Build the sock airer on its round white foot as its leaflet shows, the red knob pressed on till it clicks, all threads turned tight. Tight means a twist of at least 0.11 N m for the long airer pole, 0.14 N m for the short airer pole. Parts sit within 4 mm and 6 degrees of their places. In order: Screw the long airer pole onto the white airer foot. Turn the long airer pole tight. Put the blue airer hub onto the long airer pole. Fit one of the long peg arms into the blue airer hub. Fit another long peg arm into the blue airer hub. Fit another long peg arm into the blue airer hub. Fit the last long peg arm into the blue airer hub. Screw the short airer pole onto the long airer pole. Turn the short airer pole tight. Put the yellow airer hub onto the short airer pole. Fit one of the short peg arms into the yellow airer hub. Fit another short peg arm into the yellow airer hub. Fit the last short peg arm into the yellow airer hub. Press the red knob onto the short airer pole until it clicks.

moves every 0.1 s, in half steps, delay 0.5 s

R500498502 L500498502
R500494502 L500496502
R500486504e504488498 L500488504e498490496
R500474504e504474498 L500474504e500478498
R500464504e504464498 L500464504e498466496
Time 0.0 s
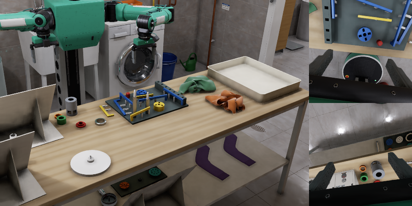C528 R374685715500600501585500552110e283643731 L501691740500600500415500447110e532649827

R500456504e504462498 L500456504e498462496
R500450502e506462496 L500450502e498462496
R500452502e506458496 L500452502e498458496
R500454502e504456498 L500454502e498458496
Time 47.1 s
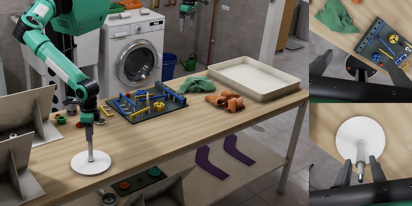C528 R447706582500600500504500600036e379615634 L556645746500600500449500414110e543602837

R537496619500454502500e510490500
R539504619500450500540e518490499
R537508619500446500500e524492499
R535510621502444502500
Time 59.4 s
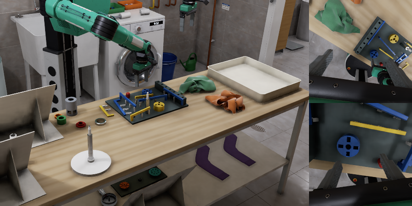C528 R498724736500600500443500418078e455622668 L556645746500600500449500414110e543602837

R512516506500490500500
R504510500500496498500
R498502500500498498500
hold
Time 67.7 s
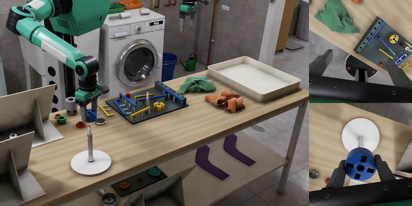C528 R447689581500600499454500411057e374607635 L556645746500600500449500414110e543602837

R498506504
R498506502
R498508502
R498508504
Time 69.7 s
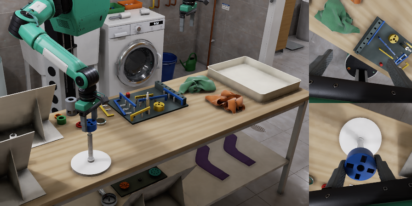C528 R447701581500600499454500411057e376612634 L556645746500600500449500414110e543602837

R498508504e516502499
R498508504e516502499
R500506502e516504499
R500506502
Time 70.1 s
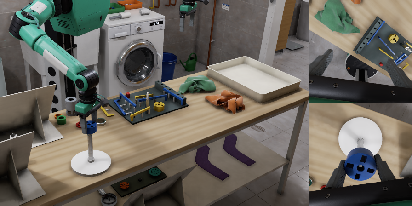C528 R447703581500600499454500411057e377613634 L556645746500600500449500414110e543602837

R498506504
R498508504
R500506502
R498496504
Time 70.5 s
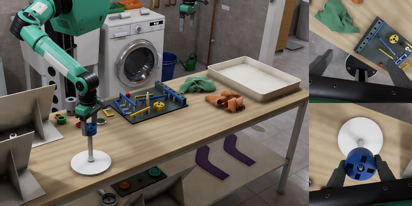C528 R447706581500600499454500411057e378613634 L556645746500600500449500414110e543603837

R500496502
R500496502
hold
hold
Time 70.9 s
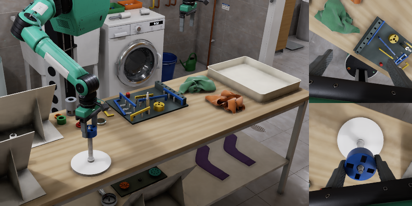C528 R447708581500600499454500411057e379614634 L556645746500600500449500414110e543602837

hold
R498496504500500500517
hold
R500498502
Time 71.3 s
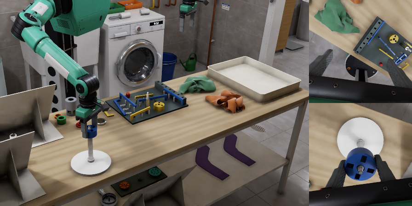C528 R447708581500600499454500411057e379613634 L556645746500600500449500414110e543602837

R500498502
hold
R498486504
R498474504
R498456510
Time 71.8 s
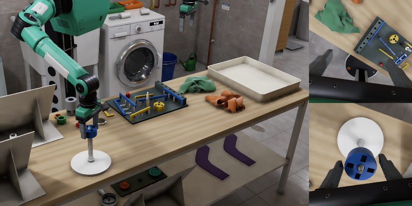C528 R447708582500600499454500411074e379614634 L556645746500600500449500414110e543602837

R501438520500502500500
R506440554500504500500
R512460592500508500500
R515478616500510500500
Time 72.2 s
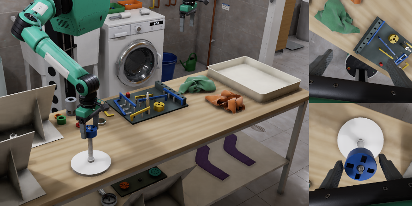C528 R447706581500600499454500411074e378613634 L556645746500600500449500414110e543602837

R517490621502510500460
R517500621502510500460
R517506621502512502465
R517508621502514502500
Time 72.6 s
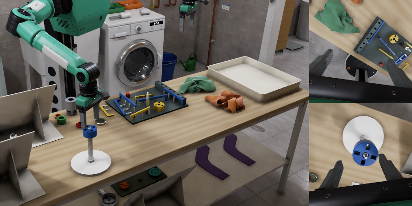C528 R449694593501600499451500413074e370608635 L556645746500600500449500414110e543602837

R517510623502514500500
R517512623502514500500
R517512621502514500500
R517514619500514500500
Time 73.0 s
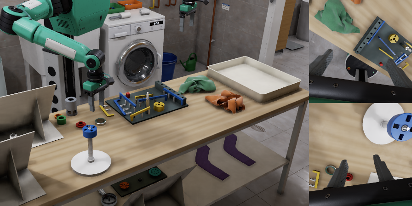C528 R452694616501600499445500417031e365608635 L556645746500600500449500414110e543602837

R517518619500514500500e562496498
R517518621502514500500e572498499
R517518619502514500500e576504501
R517520619502514500500e586506505
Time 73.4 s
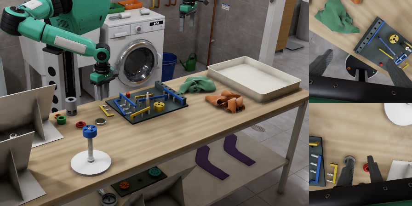C528 R456696642500600500436500423028e370608635 L556645746500600500449500414110e543602837

R517522619502514500500e594514510
R517526619502512500500e601522516
R517530617500512498500e605524522
R517532613500512498500e607532530
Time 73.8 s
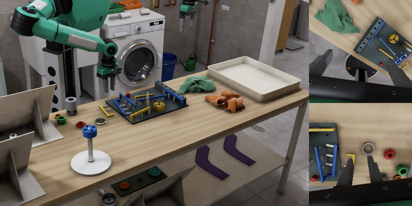C528 R461700669500600500428500431028e384608634 L556645746500600500449500414110e543602837

R514538612502510500500e604542538
R512540598502510500500e590544538
R509540578e572544537
R506538552500504500500e547538526
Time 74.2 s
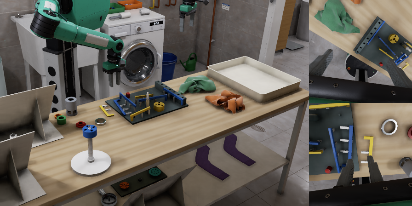C528 R465706695500600500421500438028e407612638 L556645746500600500449500414110e543602837

R501534528e529528519
R498522512
R498506502502502498500
R498500500
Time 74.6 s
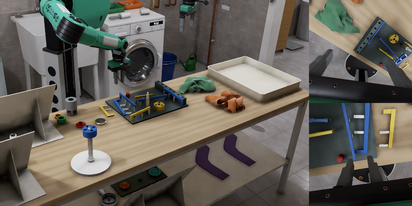C528 R469716719500600501417500445028e427621646 L556645746499600500449500414110e543602837

R498498500500500500500
hold
hold
R498508500
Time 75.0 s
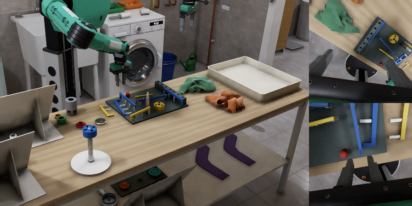C528 R469721723500600501416500446028e431625648 L556645746500600500449500414110e543602837

R498524500
R498538500
R498544500
R498542500
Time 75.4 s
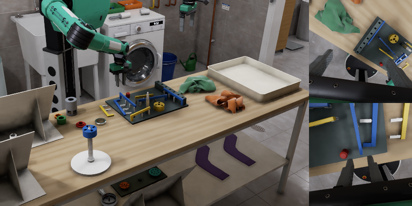C528 R469721723500600501416500446028e431625648 L556645746500600500449500414110e543602837

R498534500e508518510
R498522500
R498510500
R498504502
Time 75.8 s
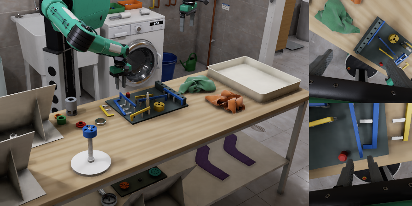C528 R469728723500600501416500446028e431631649 L556645746500600500449500414110e543602837

hold
hold
R498498500500500500472
hold
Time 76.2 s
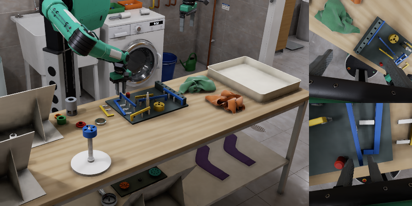C528 R469735723500600501416500446028e432634651 L556645746500600500449500414110e543602837

hold
hold
hold
R500492500
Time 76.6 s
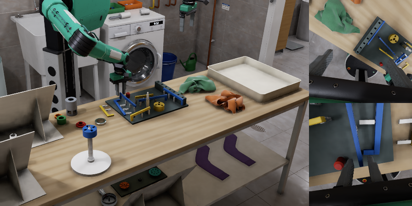C528 R469735723500600501416500446027e432634651 L556645746500600500449500414110e543602837

R498482500
R498468502
R498456502
R498450500
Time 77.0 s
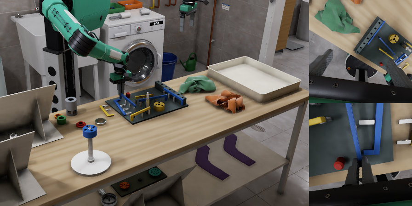C528 R469735723500600501416500446007e432634651 L556645746500600500449500414110e543602837

R496450502e500468496
R498458500e500470496
R498472500e500480498
Re500490498
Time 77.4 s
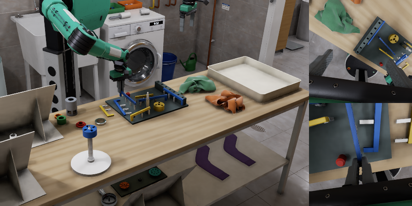C528 R469727723500600501416500447007e431630649 L556645746500600500449500414110e543602837

R498496502
hold
hold
hold
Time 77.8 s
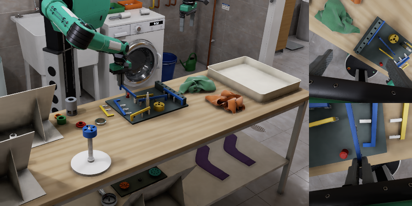C528 R469720723500600501416500446007e430624648 L556645746500600500449500414110e543602837

hold
R498500498
R496500498
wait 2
R498482492
R495464480
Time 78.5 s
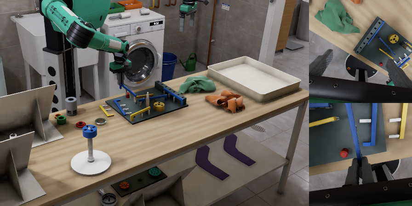C528 R469720723500600501416500446007e430624648 L556645746500600500449500414110e543602837

R492454456
R489450430498498500500
R486450410
R486454398e407458466
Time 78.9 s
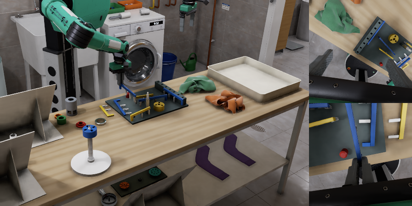C528 R469717721500600501415500447007e429623647 L556645746499600500449500414110e543602837

R486458394e405462472
R486462392e405474478
R484466393498498500500e409480484
R486468392
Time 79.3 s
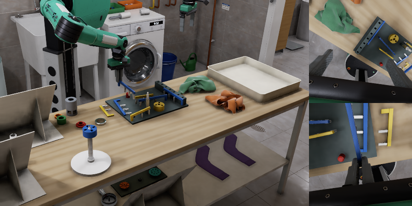C528 R467708708500600501416500446007e415615640 L556645746499600500449500414110e543602837

R486470392
R486470388498498500500
R486472390
R484474393e452494502
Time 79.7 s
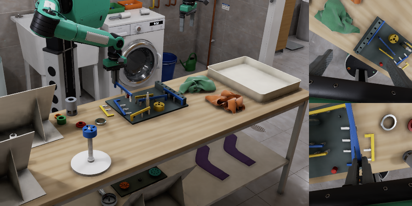C528 R463699680500600501417500445007e392608635 L556645746500600500449500414110e543602837

R486474392e466492503
R486474390498498500500
R486476388
R486478390
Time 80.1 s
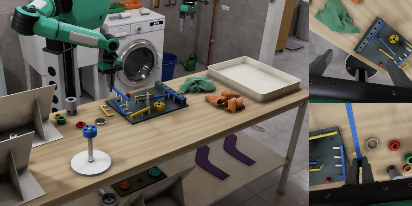C528 R460693655500600501417500444007e375607634 L556645746500600500449500414110e543602837

R486480390498498500500
R486482390
R486484390e520496497
R486486388e530492497
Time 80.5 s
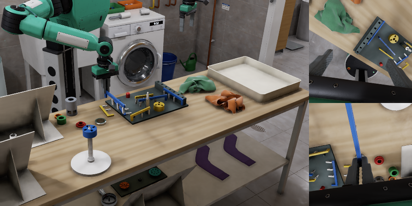C528 R457688633500600500418501443007e367607635 L556645746500600500449500414110e543603837

R488490390
R488496394498498498500
R488506408
R491514426
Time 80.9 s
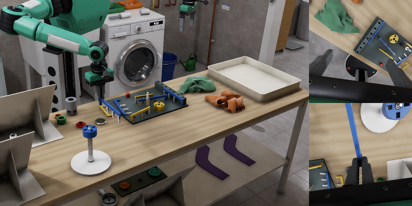C528 R454685608500600501418500443007e367607635 L556645746500600500449500414110e543602837

R496520454
R499522480
R500514496
R500502502498500500500
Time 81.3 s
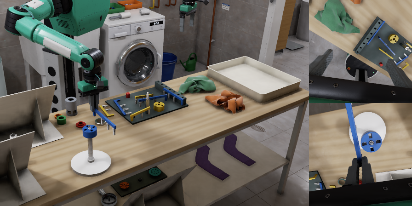C528 R450686582501600501419501442007e374608634 L556645746500600500449500414110e543602837

hold
hold
hold
hold
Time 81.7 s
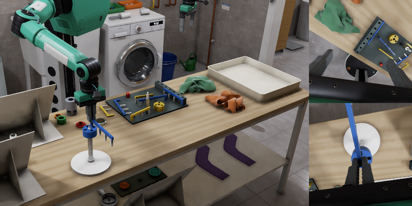C528 R450690577501600500419501442007e379610634 L556645746500600500449500414110e543602837

hold
R500496506
hold
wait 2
R498498502
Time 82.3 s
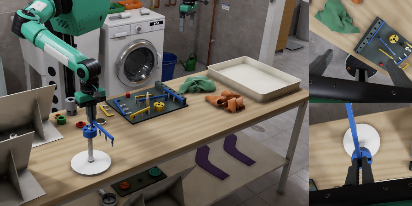C528 R450690577501600500419500442007e379610634 L556645746500600500449500414110e543602837

R498502504
R500506504
R498508504
R498508504
R498506504
R500506502
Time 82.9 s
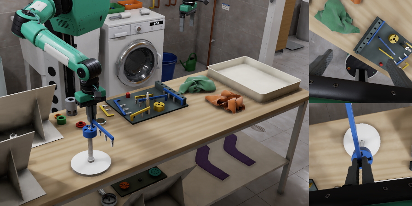C528 R450690577501600500419500442007e379611634 L556645746500600500449500414110e543602837

R500506502
R498506504
R498506504
R498508504
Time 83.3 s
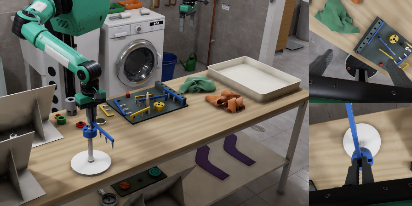C528 R450692577501600500419500442007e379612634 L556645746500600500449500414110e543602837

R500508504
R498496504
hold
hold
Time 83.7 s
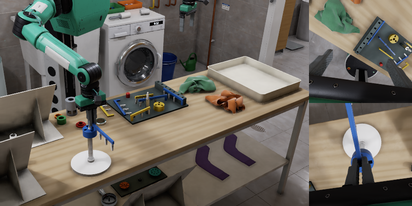C528 R450694577501600500419500442007e380612634 L556645746500600500449500414110e543602837

hold
hold
hold
R498480502
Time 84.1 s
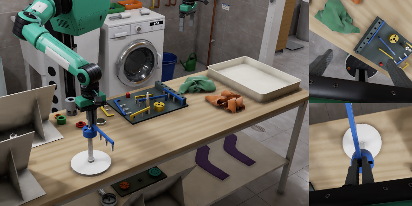C528 R450695577501600499419500442007e380613634 L556645746500600500449500414110e543602837

R500466502
R500468504
R498478504
hold
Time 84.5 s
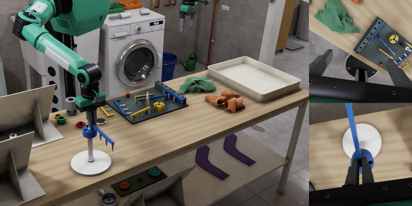C528 R450695577501600500419500442007e380612634 L556645746500600500449500414110e543602837

hold
hold
R500498504
R500502504
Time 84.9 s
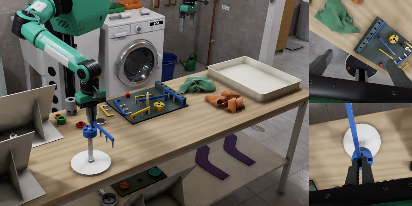C528 R450689577501600499419500442007e378611634 L556645746500600500449500414110e543602837

R500506502
R500508502
R500506502500498500500
R500506502
R500506504
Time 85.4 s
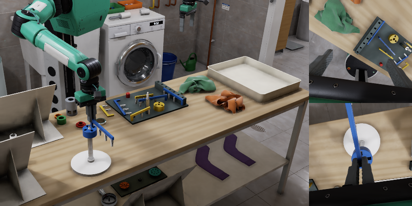C528 R450690577501600500419500442007e379611634 L556645746500600500449500414110e543602837

R498506504
R498506504
R498508502
R498508502
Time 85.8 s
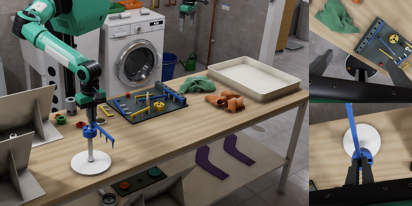C528 R450692577501600500419500441007e380612634 L556645746500600500449500414110e543602837

R500506504
R500508504
R498496502
R498496502
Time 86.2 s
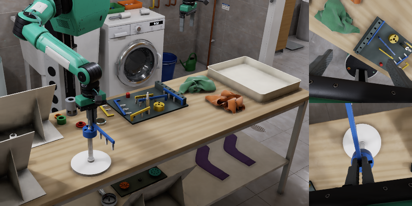C528 R450694577501600500419500441007e380613634 L556645746500600500449500414110e543602837

R500498502
hold
hold
hold
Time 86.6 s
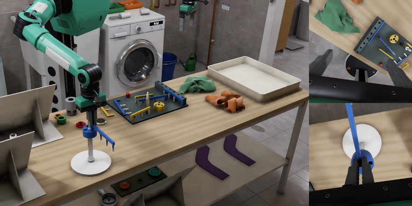C528 R450695577501600499419500441007e380613634 L556645746500600500449500414110e543602837

hold
R500500504
R500502504
hold
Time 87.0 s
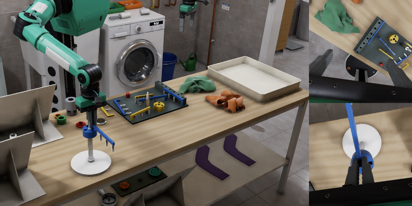C528 R450695577501600500419500441007e380613634 L556645746500600500449500414110e543602837

hold
R498504504
R500504502
R498504504
hold
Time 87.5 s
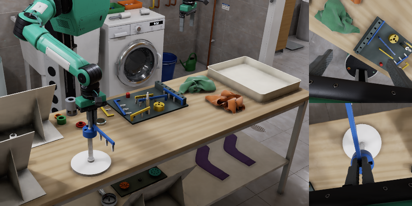C528 R450695577501600499419500441007e380613634 L556645746500600500449500414110e543602837

R498504506
R500504506
R500504504
R500504502
hold
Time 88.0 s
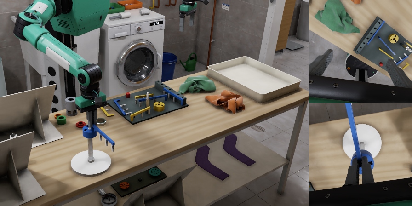C528 R450695577501600499419500441007e380613634 L556645746500600500449500414110e543602837

R500504502
R498504500
hold
R496504502
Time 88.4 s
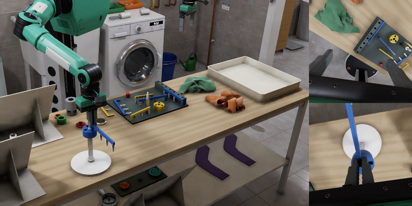C528 R451695577501600500419500441007e381613634 L556645746500600500449500414110e543602837

R494504502
hold
R494504506
hold
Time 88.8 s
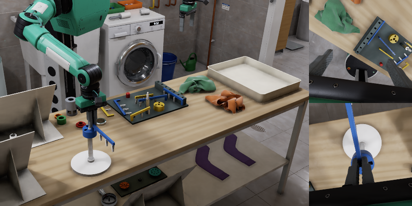C528 R450695577501600500419501441007e381613634 L556645746500600500449500414110e543602837

R494504506
R496504506
R500504506
hold
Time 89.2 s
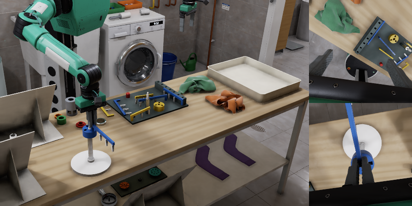C528 R450695577501600499419501441007e380613634 L556645746500600500449500414110e543602837

R502504506
R504504506
hold
R504504502
